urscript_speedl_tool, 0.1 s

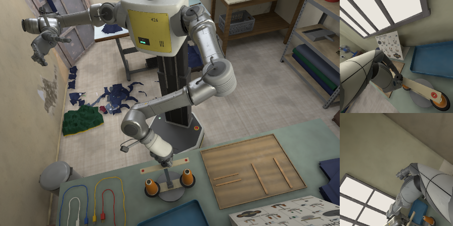R -469 404 654, 82 -8 -57, -57 5 -82, 104, tips 9 -10 133, 25 112 135, 7 113 135, -11 113 131. L -95 791 355, 0 100 0, -89 0 45, 12, tips 15 -31 134, 17 -69 135, 7 -49 68, -12 -46 60. Base. Camera 1104, -7 79 61, 100 9 0

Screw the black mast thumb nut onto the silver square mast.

speedl(in_tool([0.000, 0.000, 0.000, 0.00, 0.00, 0.00]), a=5) # right
rq_move(0) # right
set_thumb([0.000, 0.000, 0.000]) # right
set_index([0.000, 0.000, 0.000]) # right
set_middle([0.000, 0.000, 0.000]) # right
set_ring([0.000, 0.000, 0.000]) # right
speedl(in_tool([-0.003, -0.004, 0.028, 0.00, 0.00, 0.00]), a=5) # left
rq_move(255) # left
set_thumb([0.000, 0.000, 0.000]) # left
set_index([0.000, 0.000, 0.000]) # left
set_middle([0.000, 0.000, 0.000]) # left
set_ring([0.000, 0.000, 0.000]) # left
set_base([0.000, 0.000, 0.00])
